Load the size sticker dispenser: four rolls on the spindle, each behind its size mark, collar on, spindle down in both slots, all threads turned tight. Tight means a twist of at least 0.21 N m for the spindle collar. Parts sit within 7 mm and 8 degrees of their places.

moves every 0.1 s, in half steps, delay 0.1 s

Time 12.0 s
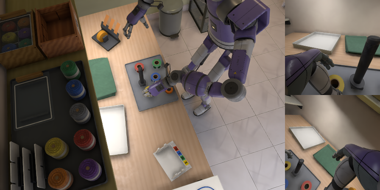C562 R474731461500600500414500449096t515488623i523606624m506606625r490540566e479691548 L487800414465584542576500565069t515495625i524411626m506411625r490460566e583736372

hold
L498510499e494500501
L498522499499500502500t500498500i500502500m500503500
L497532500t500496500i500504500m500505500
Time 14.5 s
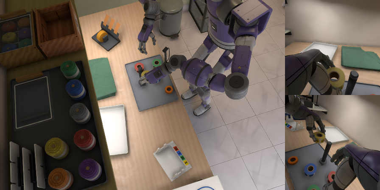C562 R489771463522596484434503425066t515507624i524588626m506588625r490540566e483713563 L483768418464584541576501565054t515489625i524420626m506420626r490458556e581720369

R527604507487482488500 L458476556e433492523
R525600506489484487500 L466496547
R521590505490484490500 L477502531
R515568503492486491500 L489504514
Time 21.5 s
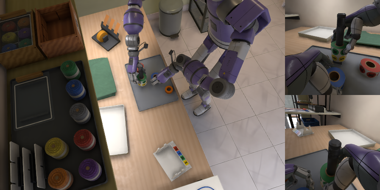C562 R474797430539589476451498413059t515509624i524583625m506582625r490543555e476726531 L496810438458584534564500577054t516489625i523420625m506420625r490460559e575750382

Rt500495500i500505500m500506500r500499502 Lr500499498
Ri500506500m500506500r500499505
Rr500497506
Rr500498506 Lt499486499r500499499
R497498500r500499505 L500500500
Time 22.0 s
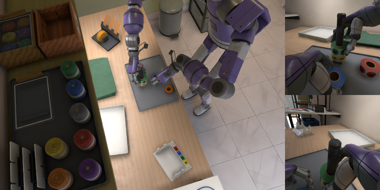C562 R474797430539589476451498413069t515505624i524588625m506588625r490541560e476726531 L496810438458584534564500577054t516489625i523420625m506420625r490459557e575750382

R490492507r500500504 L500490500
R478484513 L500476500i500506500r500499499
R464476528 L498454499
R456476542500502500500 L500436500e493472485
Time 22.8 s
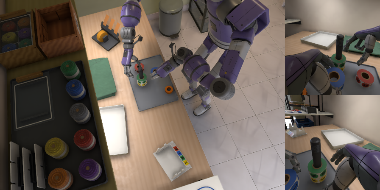C562 R466794444538587470440499420070t515504624i524589625m506589625r490540566e478723547 L496789438458584534564500577054t514489625i524420626m506420626r490457556e572739377

R519534566496528492500 L479406492500500500500e480448490
R512526554496524495500 L465408487e478446493
R508518536498516496500 L451424482e475452497
R503510522500510497500 L442438477e476460499
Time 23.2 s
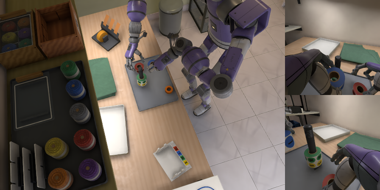C562 R469799456536585461427499432070t515504624i524589625m506589625r490540566e483727558 L492771436458584534564500577054t515489624i524420626m506420626r490457556e569731376

R501506508 L436464475e478472503
L441488476
L453502480
R500500500 L472506487
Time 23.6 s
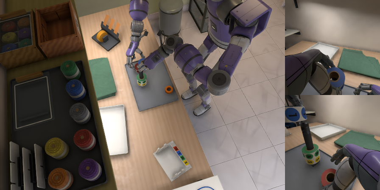C562 R469801459535584459424500435070t515504624i524589625m506589625r490540566e485729561 L478763431458584534564500577054t515489624i524420626m506420626r490457556e564725377

L486504495
hold
hold
hold
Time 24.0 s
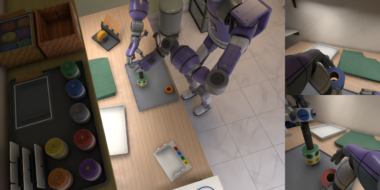C562 R469801459535584459424500435070t515504624i524589625m506589625r490540566e485729561 L475764430458584534564500577054t515489624i524420626m506420626r490457556e563725377

R500510500498500499500 L501508498497500500500
R501522498t500504500i500497500m500497500 L501516498
R503534500t500506500i500495500m500495500 L500522500
R501536498t500506500m500495500 L499528502
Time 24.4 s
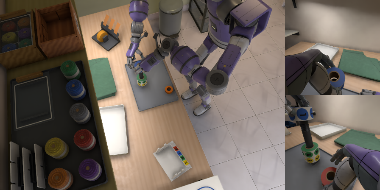C562 R469804458536584459424500435066t515506624i524587625m506587625r490540566e485730560 L475766429458584533564501577054t515489624i524420626m506420626r490457556e563726377

R499532502t500506500i500495500m500495500 L500540500
R500522500t500505500i500495500m500495500 L500552500e504522505
R500512500t499500500i500495500m500495500 L500566500e502526507
Rt499502500i500499500m500499500 L500572500
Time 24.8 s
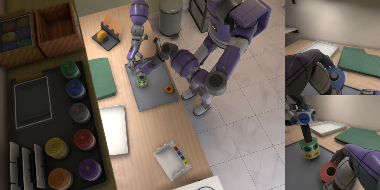C562 R469809458535584458424500435056t516510624i524581625m506581626r490540566e485734559 L475777430458584533564501577054t515489624i524420626m506420626r490457556e564732379

Rt499508500i499498500m500498499r500500499 L501566498
Rt500514499i499496500m500496499r500500497 L500550497t501490499i499505499m500505499
Rt500515499i499495500m500494499 L500534500t500497500i500502500m500502500
Ri500494499m500493499r500500497 L499516502t500501500i500499500m500499500
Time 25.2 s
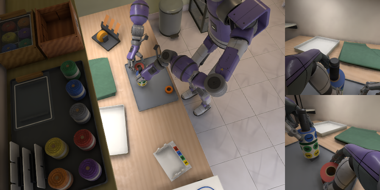C562 R469809458536584458424500435054t516512624i524581626m506581625r490540563e485734559 L475789429458584533564501577055t515489624i524420626m506419626r490457556e565739381

Rr500500497 L500508500t500501500i500498500
Lt500501500i500498500m500498500
Rr500501497 Lt500502500i500497500m500497500
Lt500505500i500494500m500494500r500501502
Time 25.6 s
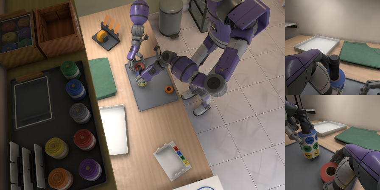C562 R469809458536584458424500435054t516512624i524581625m507581625r490540560e485734559 L475790429458584533564501577059t515491624i524417626m506417626r490457556e565739381

Rt499514499r500501497 Li500494500m500494500r500501505
Lr500501505
R500502500 L501498498r500501506
R500492500i499494500r500501499 L508492493r500501505
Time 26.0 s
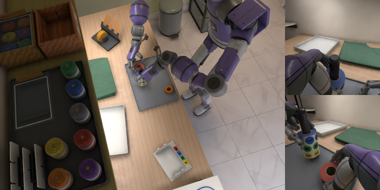C562 R469809458536584458424500435054t516512624i524581625m507581625r490541557e485734559 L475789429458584533564501577069t515496624i524411626m506411626r490459562e565739381

R500478500 L517484483r500501504e517482483
R500454497 L533472465e536472472
R502436494 L542466454500502500500e554468463
R505422484 L534474451508510503500e569472464
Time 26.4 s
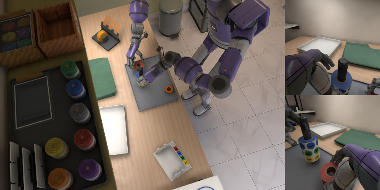C562 R469801458535584458424500435054t515512624i524581625m506581625r490542556e485730560 L481784423458584533564501577070t515496624i524411626m506411626r490460566e573734375

R504412471t502514498r500501499 L522482454516520509500e578474465
R506406462 L513492452521526513500e576476471
R507410463 L508496452522526514500
R507404463 L505494449525528513500
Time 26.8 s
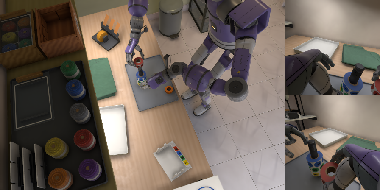C562 R470784452535584458424500435054t516512624i524581625m506581625r490543556e483725560 L484782415459577548574498567070t515496624i524411626m506411626r490460566e584730370

R508412466 L506494452523528512500
R505432466e487472478 L502494460519522511500
R504456468e488482476 L503496470514516511500
R505466469e489486474 L499498477513514509500
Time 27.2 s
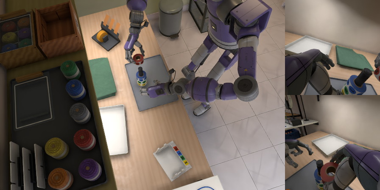C562 R472768445535584459424500435054t516512624i524581625m506581625r490543555e480718556 L486780406463565566585496552070t515496624i524411626m506411626r490460566e592723367

R507470463e488490469 L499496472513516509500
R508482449e484496454 L497492463516520512500e432420512
R509496444e485504447 L498490456519524511500e442460514
R508504456e490506460 L497488460520526510500e456498512
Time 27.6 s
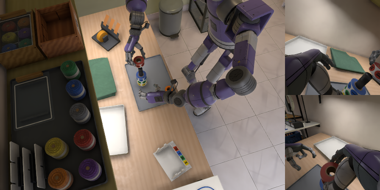C562 R473763434536584459424501435054t516512624i524581625m506581625r490543555e477716545 L485778399468552579593499538070t515496624i524411626m506411626r490460566e579707369

R505504474 L492484467517522507500e467514511
R503504490 L493488480512516507500e477520508
L494492491508508503500e489514504
Le497508500
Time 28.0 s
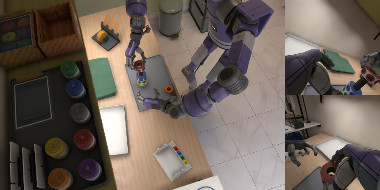C562 R474764431536584459424500435054t516512624i524581625m506581625r490543555e476717542 L484775394476543587597500526070t515496624i524411626m506411626r490460566e574710370

L501498498502500501500
R500500500
L500500500
hold
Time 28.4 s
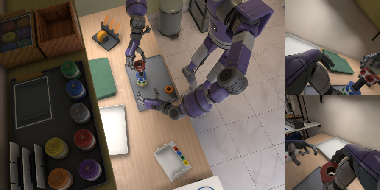C562 R474764431536584458424500435054t516512624i524581625m506581625r490543555e476717542 L484775393476542587597500526070t515496624i524411626m506411626r490460566e574710370

hold
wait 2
R502508501
R503518500
R502524501
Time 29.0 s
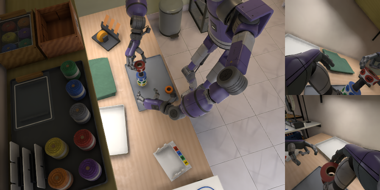C562 R474765431536584458424500435054t516512624i524581625m506581625r490543555e476718542 L484775394476542587597500526070t515496624i524411626m506411626r490460566e574710370

R500530500
R500544500
R500556500
R500554500499500502500
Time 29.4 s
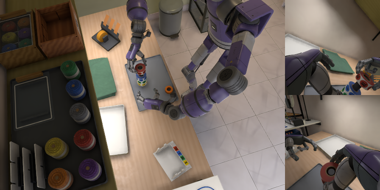C562 R474774431536584459424500435054t516512624i524581625m506581625r490543555e477723541 L484775394476542587597500526070t515496624i524411626m506411626r490460566e574710370

R500546500t501510500i500495500m499495500
R500532500t500503500i500498500m500498500
R500518500t500499500i500501500m500501500
R500506500t500499500
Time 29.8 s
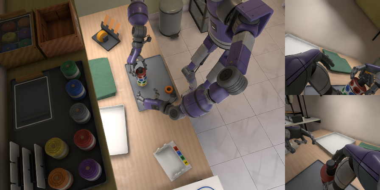C562 R474781430535584458424499435056t516511624i524582626m506582626r490543555e477727541 L484775394476542587597500526070t515496624i524411626m506411626r490460566e574710370

Rt500499500i500502500m500502500
Rt500498500i500503500m500502500 L500502500
Rt500495500i500506500m500506500r500499502
Rt500494500r500499505
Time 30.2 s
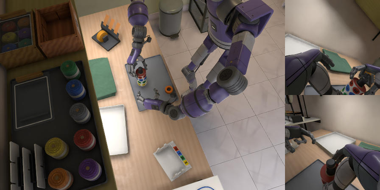C562 R474782431535584458424499435060t516509624i524584626m506584625r490543556e477727541 L484775394476542587597500526070t515496624i524411626m506411626r490460566e574711370

Rt499496500r500497506
R499498502r500498506
R493492510r500499505
R483482520r500500504
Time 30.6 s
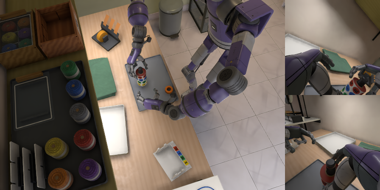C562 R474781431535584458424499435070t515504624i524588626m506589625r490540563e477727541 L484775394476542587597500526070t515496624i524411626m506411626r490460566e574711370

R477464531
R481444533503496502500e499452532
R509432512506488509500e494448508
R545426483510478517500
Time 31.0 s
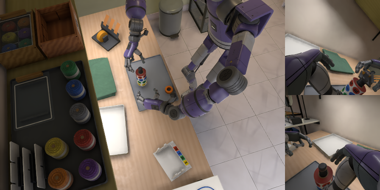C562 R470772437534585460425499434070t515504624i524588626m506589625r490540566e478721546 L484775394476542587597500526070t515496624i524411626m506411626r490460566e574711370

R572436463513474519500
R580446455513472519500
R577484460513472519500
R569522467512472521500
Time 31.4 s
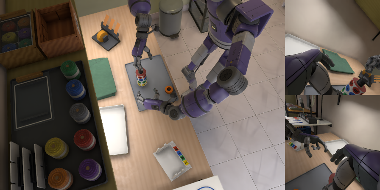C562 R485760430528592473439496421070t515504624i524589626m506589625r490540566e475712539 L484775393476542587597500526070t515496624i524411626m506411626r490460566e574711370

R565560469512472521500
R560582472513474519500e501526434
R558592476511474518500e506534435
R558594476510474520500e509542434
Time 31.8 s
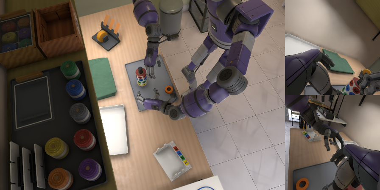C562 R499776423516598488460496409070t515504624i524589626m506589625r490540566e475716521 L484775393476542587597501526070t515496624i524411626m506411626r490460566e574710370

R559596477510474520500e514548431
R558590476510476517500 L500498500
R551578478508480516500
R542566484508484513500t500503500i500498500m500497500
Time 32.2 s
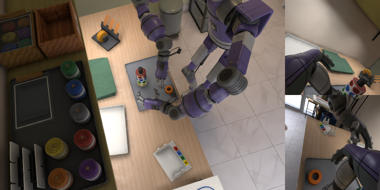C562 R511795419505600498477499403070t515504624i524589626m506589625r490540566e478726507 L484775394476542587597500526070t515496624i524411626m506411626r490460566e574711370

R530546490506488509500t500505500i500496500m500495500
R516526495502492504500t500505500i500496500
R507512498i500499500m500498500
Rt500508500i499496500m500496500r500500498
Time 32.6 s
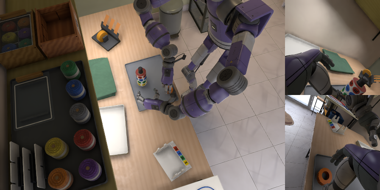C562 R515802417500600500483500401061t515509624i524585626m506585625r490540566e481729503 L484775394476542587597500526070t515496624i524411626m506411626r490460566e574711370

Rt500501500i500499500m500499500r501500500
Rr500500501
R500502500
R500510500
R500520500t500503500i500497500m500497500
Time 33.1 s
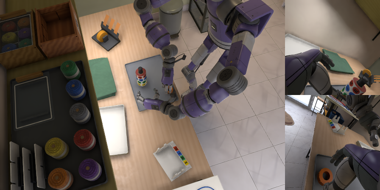C562 R515803417500600500483500401058t515510624i524584626m506583625r490540566e481730502 L484775394476542587597500526070t515496624i524411626m506411626r490460566e574711370

R498530499t500505500i500495500m500495500
R498536499499500502500m500495500
R500534500t500504500i500495500m500495500
R500524500t500504500i500495500m500495500
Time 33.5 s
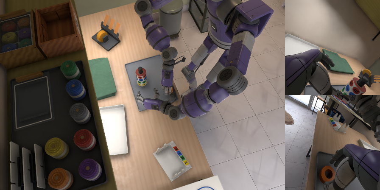C562 R515809417500600500483500401049t515515624i524579626m506578625r490540566e483735502 L484775394476542587597500526070t515496624i524411626m506411626r490460566e574711370

Rt500504500i500495500m500495500
R500504500t500499500i500494500m501500500
Rt500503500i500499500m500499500
Rt501509499i499498499m500497499r500500498
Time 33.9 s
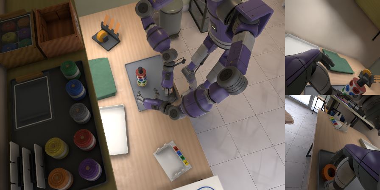C562 R515811417500600500483500401045t515515625i524575626m506575626r490540566e483736502 L484775394476542587597500526070t515496624i524411626m506411626r490460566e574711370

Rt501515498i499496499m500494498r500500497
Ri499495499
R500500500t501514498i499493499m500493498r500500497
R499490502t501513498r500500497
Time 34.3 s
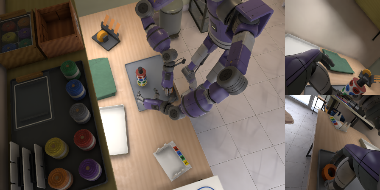C562 R515811417500600500483500401043t515517624i524575625m507575625r490540564e483736502 L484775394476542587597500526070t515496624i524411626m506411626r490460566e574711370

R499476502
R494456501500508500500r500501497
R489440502500518500500
R474430508500526500500
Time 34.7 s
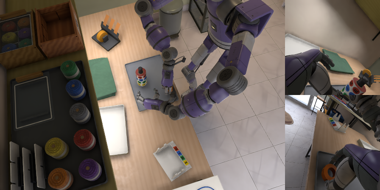C562 R515806417500600500481500402043t515517624i524574625m507575625r490541560e482733503 L484775394476542587597500526070t515496624i524411626m506411626r490460566e574711370

R457426515500530500500r500501497
R445422517501532498500
R443420517501532498500
R443418517502534501500
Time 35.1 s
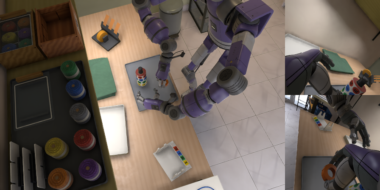C562 R506791420500600500461500408043t515517624i524574625m507575625r490542557e478725507 L484775394476542587597500526070t515496624i524411626m506411626r490460566e574711370

R444420518502534501500
R444422518500532500500e491448518
R444430518500532500500
R444444516502532501500
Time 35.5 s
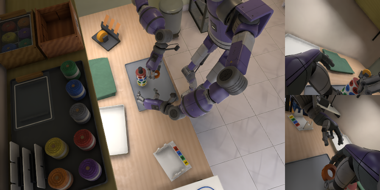C562 R494774424500600500439500420043t515517624i524574625m507575625r490542556e476715512 L484775394476542587597500526070t515496624i524411626m506411626r490460566e574711370

R445462517503528500500
R440480518500524500500
R439494519500522500500
R450504518500518500500
